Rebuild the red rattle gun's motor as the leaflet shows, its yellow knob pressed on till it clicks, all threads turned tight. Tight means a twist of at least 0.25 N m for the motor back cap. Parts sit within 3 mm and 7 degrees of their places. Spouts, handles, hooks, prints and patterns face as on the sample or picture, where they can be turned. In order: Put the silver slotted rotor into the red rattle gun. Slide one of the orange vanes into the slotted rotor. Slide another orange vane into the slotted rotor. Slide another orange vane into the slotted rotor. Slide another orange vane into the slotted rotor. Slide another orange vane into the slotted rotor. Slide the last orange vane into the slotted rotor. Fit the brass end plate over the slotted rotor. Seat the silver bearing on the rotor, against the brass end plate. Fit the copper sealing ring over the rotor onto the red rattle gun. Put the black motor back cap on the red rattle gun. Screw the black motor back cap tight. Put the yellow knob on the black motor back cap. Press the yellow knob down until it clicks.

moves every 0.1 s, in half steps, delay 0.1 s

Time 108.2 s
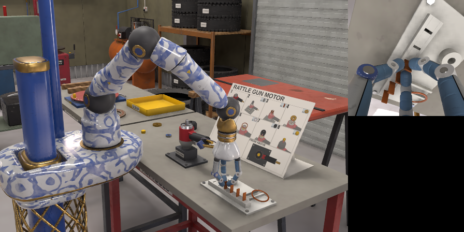C518 R544647539501600500584499554009t500489647i511507647m489507646e480534537

Rt500505500i496497500m504498500
Ri495497500m504497500
R500496500t500503498i497498498m503498498
R500476500t500506496i493496495m507496495
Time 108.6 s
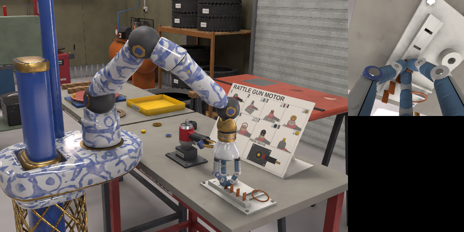C518 R544647539501600500584499554001t500493648i508504648m491505647e480534537

R500452503499496498500t500509494i489494492m511494492
R492432519496482491500
R485424537491468482500t500505497
R478430550487462472500i490495494m509495495
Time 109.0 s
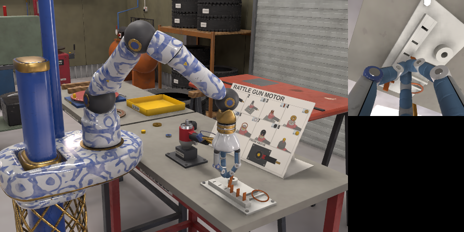C518 R544638540504600499581498558000t500497645i507503646m494504645e475528540

R475440557484460469500
R473446563484458472500e427440566
R472448569486454478500
R470450573487450490500
